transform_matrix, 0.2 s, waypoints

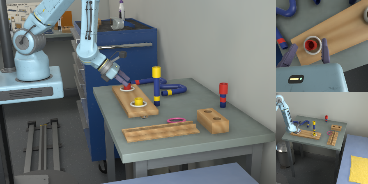R 427 -288 59, 71 -22 -67, -30 -96 0, 72. Base. Camera 141 -1644 461, 23 92 -30, 97 -25 -3
matrix: 0.642 -0.295 0.707 0.427 -0.195 -0.955 -0.222 -0.288 0.741 0.005 -0.671 0.059; gripper: 0.072
base: 0.000 0.000 0.000

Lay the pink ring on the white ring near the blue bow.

matrix: 0.614 -0.381 0.691 0.432 -0.234 -0.924 -0.301 -0.310 0.754 0.023 -0.657 0.139
base: 0.000 -0.001 0.000
